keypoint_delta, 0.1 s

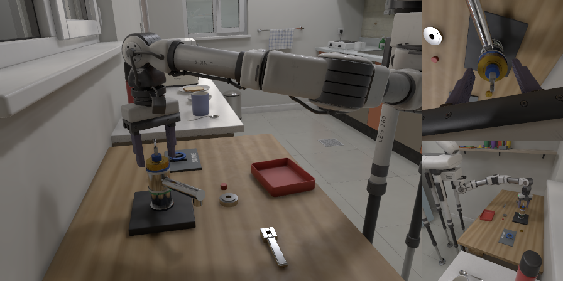R -132 270 637, 0 100 0, -82 0 -58, 63. Base. Camera 413, -2 35 94, 100 5 0

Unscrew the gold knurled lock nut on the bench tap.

R500508500500500500500499500 B500500500
